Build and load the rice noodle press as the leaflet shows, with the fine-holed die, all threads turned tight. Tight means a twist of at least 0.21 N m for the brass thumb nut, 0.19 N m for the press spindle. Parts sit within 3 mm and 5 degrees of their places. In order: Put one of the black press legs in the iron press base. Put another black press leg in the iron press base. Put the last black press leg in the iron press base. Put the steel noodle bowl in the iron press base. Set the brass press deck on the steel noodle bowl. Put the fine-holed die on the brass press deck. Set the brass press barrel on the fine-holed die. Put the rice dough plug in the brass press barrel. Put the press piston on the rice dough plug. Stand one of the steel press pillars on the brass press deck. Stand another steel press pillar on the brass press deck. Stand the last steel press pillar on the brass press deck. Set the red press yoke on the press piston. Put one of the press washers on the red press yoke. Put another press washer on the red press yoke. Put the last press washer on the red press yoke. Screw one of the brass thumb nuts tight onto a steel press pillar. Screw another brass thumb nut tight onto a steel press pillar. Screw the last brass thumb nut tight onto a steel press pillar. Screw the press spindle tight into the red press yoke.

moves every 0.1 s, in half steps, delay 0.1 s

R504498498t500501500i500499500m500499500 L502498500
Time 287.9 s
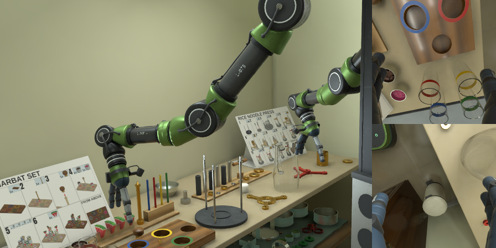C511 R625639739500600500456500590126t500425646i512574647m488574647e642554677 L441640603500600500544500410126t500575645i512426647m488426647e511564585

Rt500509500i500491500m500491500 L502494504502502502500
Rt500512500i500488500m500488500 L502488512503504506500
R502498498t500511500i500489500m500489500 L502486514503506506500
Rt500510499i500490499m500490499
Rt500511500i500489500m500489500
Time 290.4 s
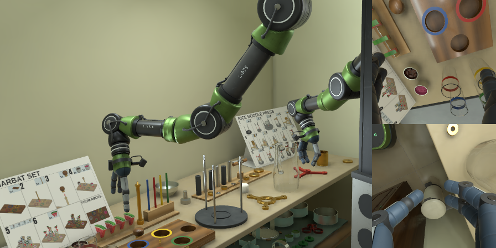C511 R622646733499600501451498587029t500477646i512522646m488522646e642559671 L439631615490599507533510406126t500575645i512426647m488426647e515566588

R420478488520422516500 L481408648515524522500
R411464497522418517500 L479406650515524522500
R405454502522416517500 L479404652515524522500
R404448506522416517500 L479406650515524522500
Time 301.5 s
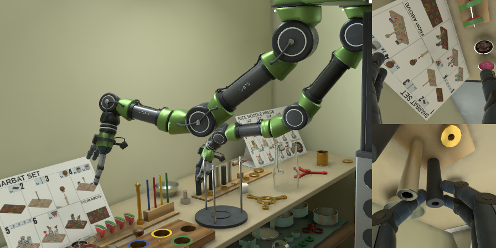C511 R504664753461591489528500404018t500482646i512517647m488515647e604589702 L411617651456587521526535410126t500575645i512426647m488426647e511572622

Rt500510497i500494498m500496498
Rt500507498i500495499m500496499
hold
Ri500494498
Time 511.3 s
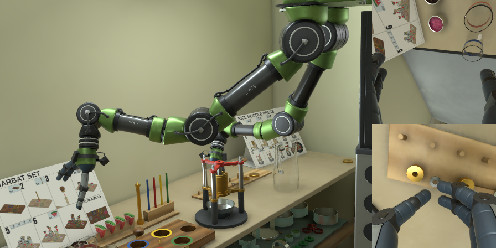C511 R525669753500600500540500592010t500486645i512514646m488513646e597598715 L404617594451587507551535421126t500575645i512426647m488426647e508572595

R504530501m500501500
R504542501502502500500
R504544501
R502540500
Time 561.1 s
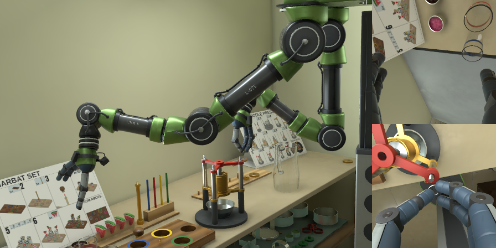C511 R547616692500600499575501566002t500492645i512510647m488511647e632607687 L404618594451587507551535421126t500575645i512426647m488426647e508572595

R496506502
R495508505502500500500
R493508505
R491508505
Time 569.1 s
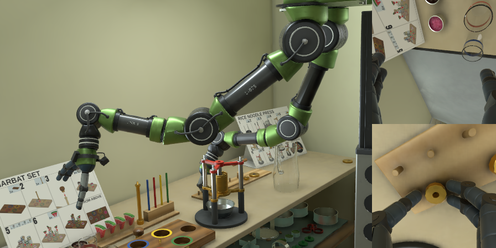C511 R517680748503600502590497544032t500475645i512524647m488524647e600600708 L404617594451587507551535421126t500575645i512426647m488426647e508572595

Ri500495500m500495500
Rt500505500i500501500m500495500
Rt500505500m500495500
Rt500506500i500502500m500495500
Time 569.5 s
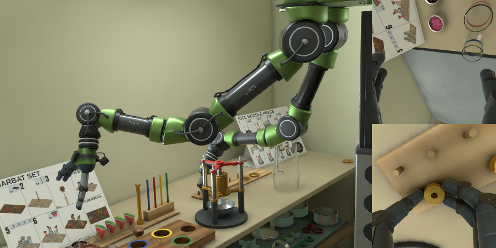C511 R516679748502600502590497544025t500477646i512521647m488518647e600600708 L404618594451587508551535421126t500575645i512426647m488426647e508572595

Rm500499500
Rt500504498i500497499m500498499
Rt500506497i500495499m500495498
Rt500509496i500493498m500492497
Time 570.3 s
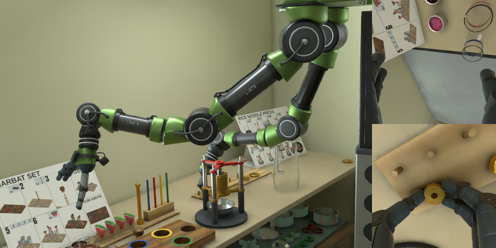C511 R517680748503600502590497544021t500480645i512519646m488517646e600600708 L404617594451587507551535421126t500575645i512426647m488426647e508572595

R504488499
R504472499
R502448498
R501426492500498500500
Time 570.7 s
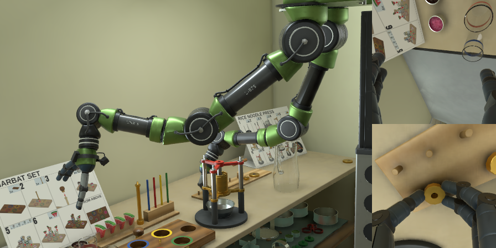C511 R517678748503600502590497544021t500480645i512519646m488517646e601601707 L404618594452587507551535421126t500575645i512426647m488426647e508572595

R499402476500496500500
R499384460500494500500
R496370440500492500500
R495364426500492500500
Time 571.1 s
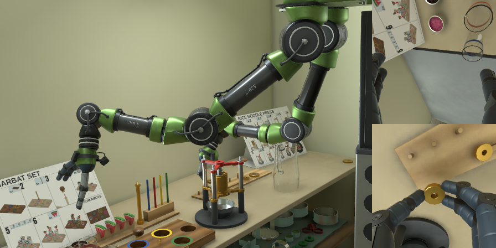C511 R516662744503600502589497546021t500480645i512519646m488517646e603602705 L404617594451587507551535421126t500575645i512426647m488426647e508572595

R495362412500490498500
R494364404498490498500
R493366398498490498500
R493370396498490500500
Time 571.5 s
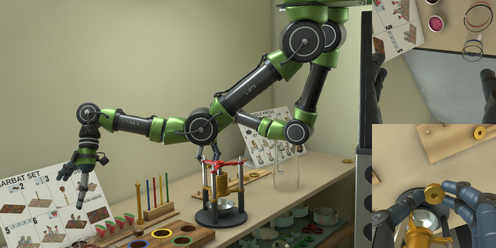C511 R515640730503600502586497550021t500480645i512519646m488517646e605603700 L404617594452587507551535421126t500575645i512426647m488426647e508572595

R493376396498490500500
R493384398498490500500
R494402406498490498500
R495424416498490498500
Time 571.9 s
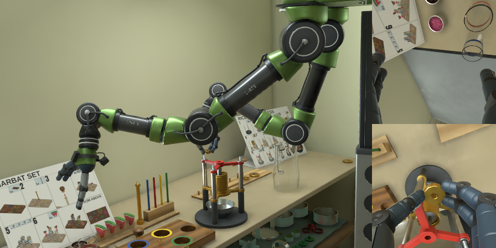C511 R514620713502600502583497555021t500480645i512519646m488517646e602602698 L404617594451587507551535421126t500575645i512426647m488426647e508572595

R496462440498492498500
R499496464
hold
R503510496
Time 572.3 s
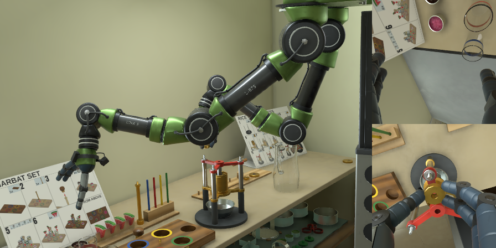C511 R513614704503600502581497558021t500480645i512519646m488517646e598601696 L404618594452587508551535421126t500575645i512426647m488426647e508572595

hold
hold
hold
R502500502
R500502502
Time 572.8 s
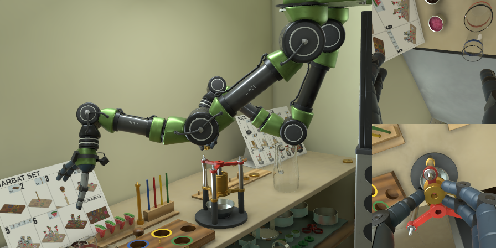C511 R513615703503600501581497559021t500480645i512519646m488517646e599602695 L404618594452587507551535421126t500575645i512426647m488426647e508572595

R499506504
R497508506
R495510507
R493508507
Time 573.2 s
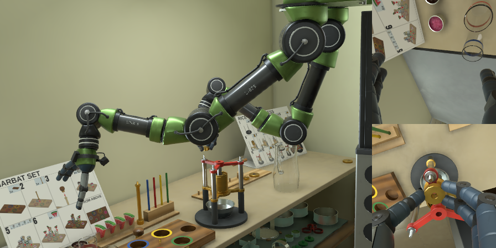C511 R512616704503600501581497559021t500480645i512519646m488517646e599602695 L404618594452587507551535421126t500575645i512426647m488426647e508572595

R493508507500498502500
R493508507
R497510506
R499512504
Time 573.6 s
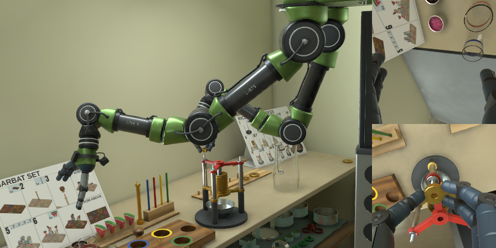C511 R510618705502600502581497559021t500480645i512519646m488517646e598601696 L404618594452587507551535421126t500575645i512426647m488426647e508572595

R501512504
R500512502
R502512502
R502512500
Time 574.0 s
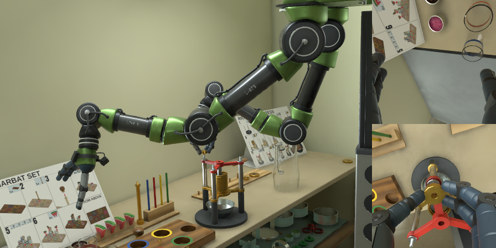C511 R510620705502600502580497559021t500480645i512519646m488517646e598602696 L404618594451587507551535421126t500575645i512426647m488426647e508572595

R504514499
R502512502
R502514502
R502512502
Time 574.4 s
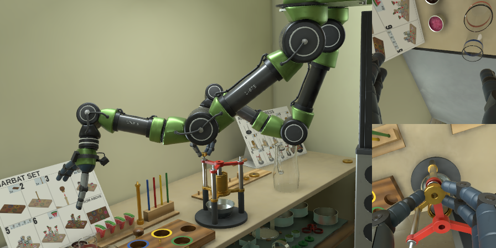C511 R510622705502600502580497559021t500480645i512519646m488517646e599602696 L404618594452587508551535421126t500575645i512426647m488426647e508572595

R502512502t500506498i500495498m500492497
R502512502
R502498502
hold
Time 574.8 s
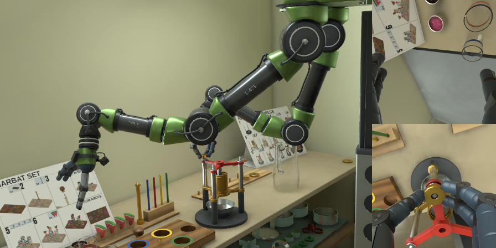C511 R510624705502600502580497559020t500480645i512518645m488517646e600602695 L404617594451587508551535421126t500575645i512426647m488426647e508572595

hold
hold
hold
hold
R502498502i500496499m500493498
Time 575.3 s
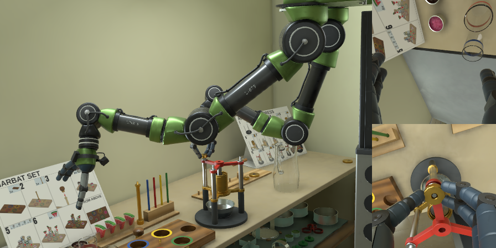C511 R510624705502600502580497559021t500480645i512518645m488516646e600602695 L404617594451587508551535421126t500575645i512426647m488426647e508572595

R504498503t500503499i500498500m500497499
R509498505499500504500t500499500i500501500m500501500
R513498508497500506500t500498500i500502500m500502500
R512500513t500498500i500503500m500503500
R510500515t500497500i500504500m500504500
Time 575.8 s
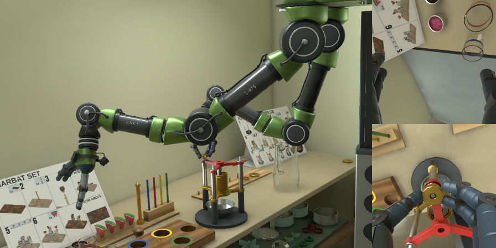C511 R511624706500600501580499559025t500476645i512519645m488518646e601602695 L404618594452587508551535422126t500575645i512426647m488426647e508572595

R506500517t500495499i500508500m500510500
R505500520t500495500i500507501
R505500520t500496500i500506501
R504500518m500504500
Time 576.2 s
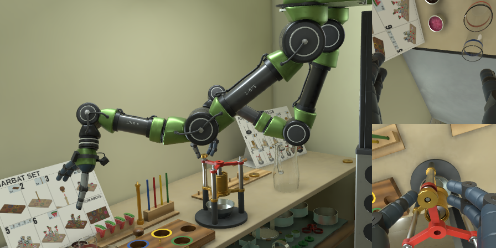C511 R511624708500600500580500559041t500468645i512526646m488526646e602603696 L404618594452587508551535421126t500575645i512426647m488426647e508572595

R504498516
R504498516i500501500
R506498515t500502499
R508498515
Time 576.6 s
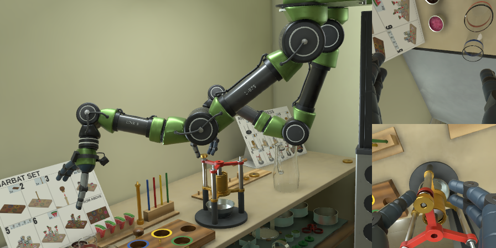C511 R511624711500600500581500559045t500467646i512528646m488529646e602603697 L404618594452587508551535421126t500575645i512426647m488426647e508572595

R512500513t500503499
R514500512t500503500
R516500512t500504500
R516498512t500505500
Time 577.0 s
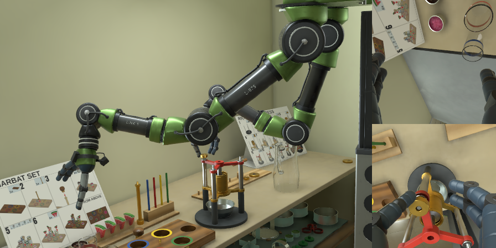C511 R512624713500600500581500559046t500466645i512529646m488529646e602603697 L404618594452587508551535421126t500575645i512426647m488426647e508572595

R516500512
R517500508t500506499
R519500504
R520500501
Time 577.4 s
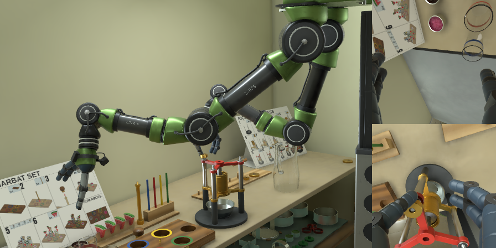C511 R514624715499600500581500559043t500469645i512529646m488529646e603603697 L404618594452587507551535421126t500575645i512426647m488426647e508572595

R520500499t500504500
R520500499t500503500
R520500497t500501500
R520500497
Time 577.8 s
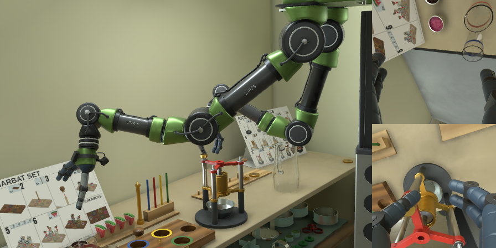C511 R517624715499600500581500559039t500473645i512529646m488529646e605603697 L404618594452587507551535421126t500575645i512426647m488426647e508572595

R520500495t500498501
R517500492t500497501
R515500488t500497501
R514500486t500497500
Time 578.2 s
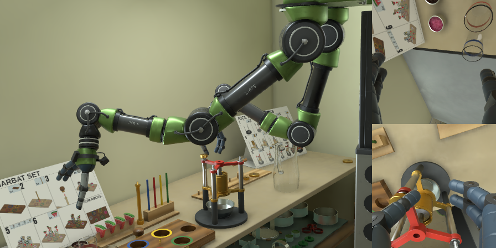C511 R519624715499600500581500559040t500472645i512529646m488529646e607604696 L404617594451587507551535421126t500575645i512426647m488426647e508572595

R512500486t500496500
R512500486t500495500
R512500484t500495501
R508500483t500494501
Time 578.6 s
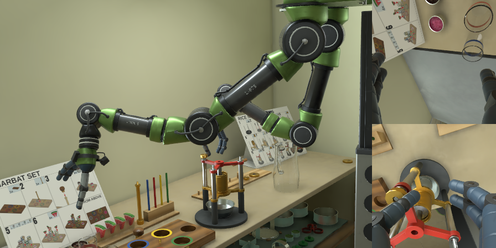C511 R521624713499600500581500559040t500472645i512529646m488529646e609604696 L404617594451587507551535421126t500575645i512426647m488426647e508572595

R504500481
R500500482t500494501
R498500482
R496500482t500493501
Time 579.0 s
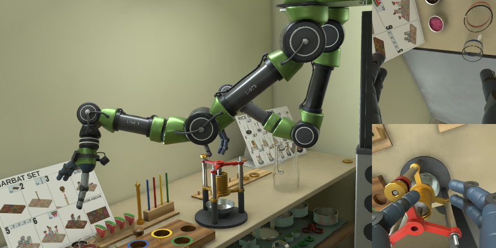C511 R522624711500600500581500559040t500472645i512529646m488529646e610605695 L404617594451587507551535421126t500575645i512426647m488426647e508572595

R495500480t500492501
R493500481t500491501
R492500483
R488500487t500490502
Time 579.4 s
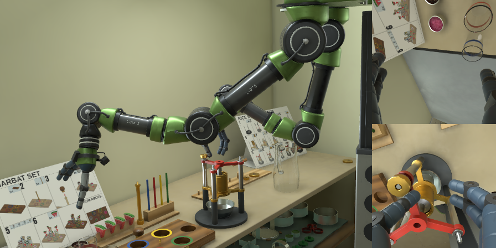C511 R522624708500600500580500559040t500472645i512529646m488529646e610605694 L404617594451587507551535421126t500575645i512426647m488426647e508572595

R485500490t500490502
R483500492500502500500t500491501
R483500492
R483500494
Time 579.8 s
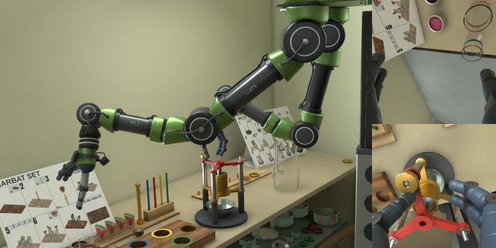C511 R520624706500600500580500560046t500466646i512529646m488529646e609605694 L404617594451587508551535422126t500575645i512426647m488426647e508572595

R485500496t500497500
R488498500t500500501
R488498502t500502500
R488498504t500504500
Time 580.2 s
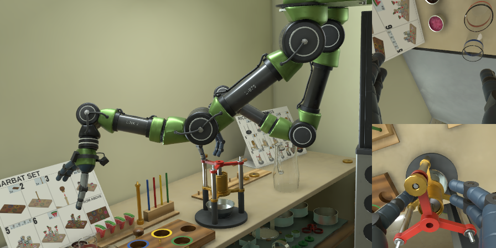C511 R517624705500600500581500559050t500462647i512529646m488529646e607604694 L404618594452587507551535421126t500575645i512426647m488426647e508572595

R489498505t500505499
R489500505t500505499
R489500507t500505499
R489500507t500505499
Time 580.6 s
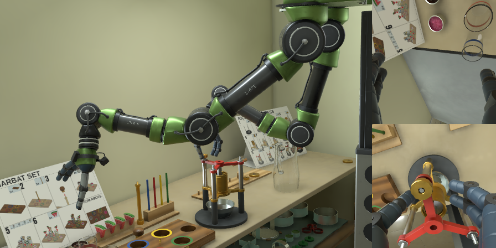C511 R514624706500600500581500559046t500466646i512529646m488529646e605604695 L404618594451587508551535422126t500575645i512426647m488426647e508572595

R491498511t500505499
R494498515
R496498517t500504499
R498498518t500505499
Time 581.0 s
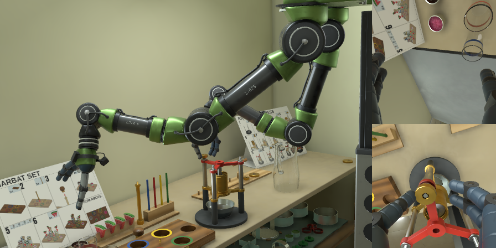C511 R512624707500600500581500559044t500468645i512529646m488529646e603603695 L404618594452587508551535422126t500575645i512426647m488426647e508572595

R500498518
R500500518
R502500516t500506499
R504500516
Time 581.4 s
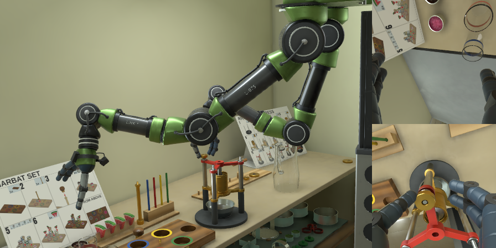C511 R511624710500600500581500559044t500468645i512529646m488529646e602603696 L404618594452587508551535421126t500575645i512426647m488426647e508572595

R508498515
R512498517
R514500516t500506499
R514500514t500506500
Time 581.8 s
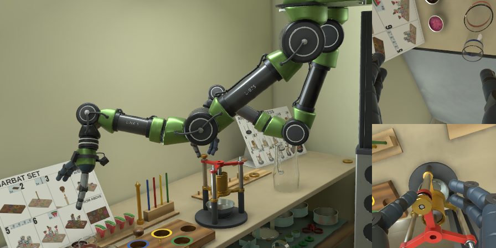C511 R512624712500600500581500559044t500468645i512529646m488529646e602603697 L404618594452587508551535421126t500575645i512426647m488426647e508572595

R516500514t500507500
R516500512
R519500510
R519500506t500503499
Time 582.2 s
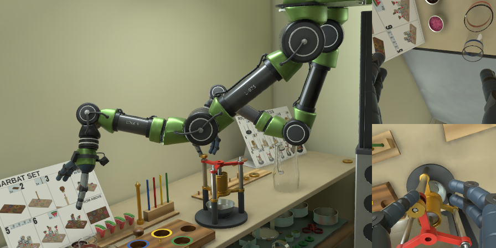C511 R513624714500600500581500559040t500472646i512529646m488529646e603603697 L404618594452587508551535421126t500575645i512426647m488426647e508572595

R521500503
R518500502t500500499
R520498501t500499500
R520498501t500498500
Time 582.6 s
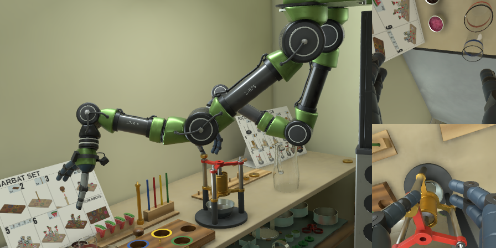C511 R516624715500600500581500559039t500473645i512529646m488529646e604603697 L404618594452587507551535421126t500575645i512426647m488426647e508572595

R520498499
R518500496t500498500
R517500492t500498500
R517500490t500497500
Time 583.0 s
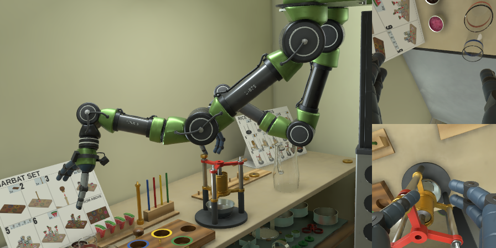C511 R518624715500600500581500559040t500472645i512529646m488529646e606604697 L404617594451587507551535421126t500575645i512426647m488426647e508572595

R517500488t500497501
R514500486t500496501
R514500486t500496501
R512500484t500495501
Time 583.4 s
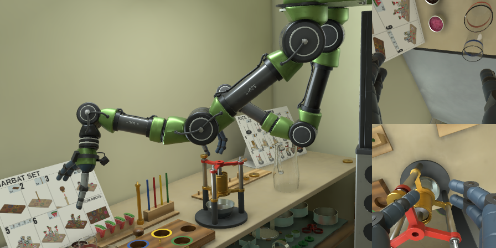C511 R520624714500600500581500558040t500472645i512529646m488529646e608604696 L404617594451587507551535421126t500575645i512426647m488426647e508572595

R508500483
R504502481t500495501
R502502482t500494501
R502502482
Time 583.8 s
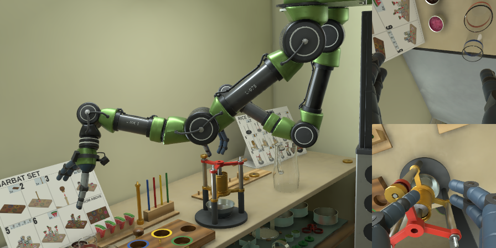C511 R521624712500600500581500559040t500472645i512529646m488529646e610605695 L404617594451587507551535421126t500575645i512426647m488426647e508572595

R499502480t500492501
R497502480
R496500482t500491501
R492500485t500490501
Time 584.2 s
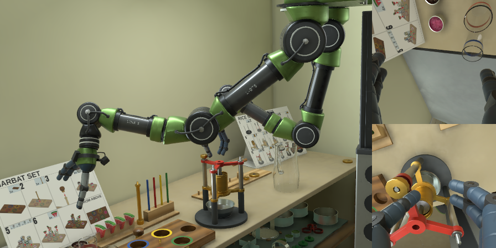C511 R522624709500600500581500559039t500473645i512529646m488529646e610605694 L404617594451587507551535421126t500575645i512426647m488426647e508572595

R488500485t500489501
R484500488
R485500490t500489501
R485498492t500490501
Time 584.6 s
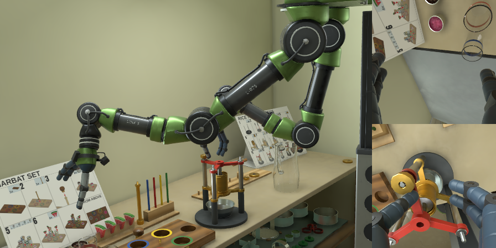C511 R521624707500600500581500559043t500469645i512529646m488529646e610605694 L404617594451587507551535421126t500575645i512426647m488426647e508572595

R485498492t500492501
R485498496t500496501
R486500498
R488498502t500502500
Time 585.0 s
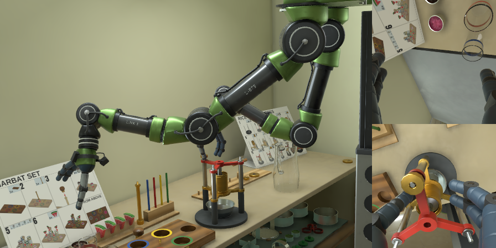C511 R518624705500600500581500559051t500461646i512529646m488529646e608604694 L404618594452587507551535421126t500575645i512426647m488426647e508572595

R488498502t500504500
R488498504t500506499
R488500504t500507499
R488500504t500507499
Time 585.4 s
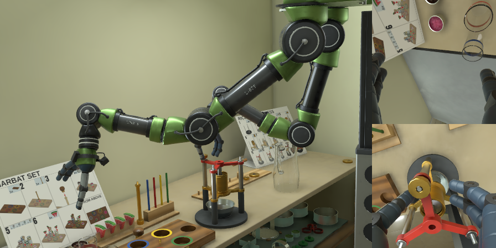C511 R515624706500600500581500559047t500465646i512529646m488529646e606604694 L404617594451587507551535421126t500575645i512426647m488426647e508572595

R491500507t500506499
R491498511t500505499
R494498517
R494498519t500504499
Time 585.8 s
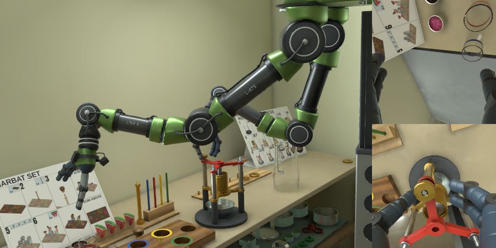C511 R513624706500600500581500559044t500468646i512529646m488529646e604603695 L404618594452587508551535422126t500575645i512426647m488426647e508572595

R496498519t500505499
R496498519
R498500516t500506499
R502500516
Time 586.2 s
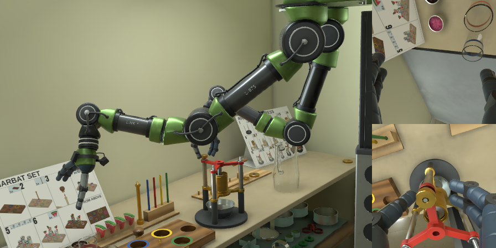C511 R512624709500600500581500559044t500468645i512529646m488529646e603603696 L404618594452587508551535421126t500575645i512426647m488426647e508572595

R506500515t500506499
R508500517t500506499
R510500517
R512500519t500507499
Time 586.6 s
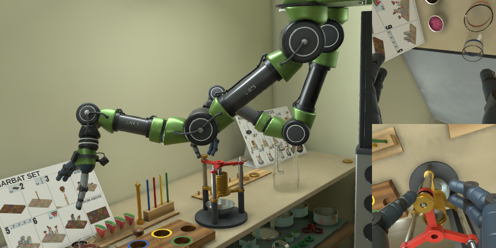C511 R511624711500600500581500559044t500468645i512529646m488529646e602603697 L404618594452587508551535421126t500575645i512426647m488426647e508572595

R512500517
R514500516
R516498512
R519498510
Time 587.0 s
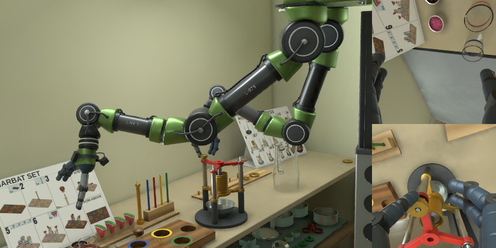C511 R512625714500600500581500559041t500471645i512529646m488529646e602603697 L404618594452587507551535421126t500575645i512426647m488426647e508572595

R519498506t500504500
R521500503t500503500
R521500503t500501500
R521500503
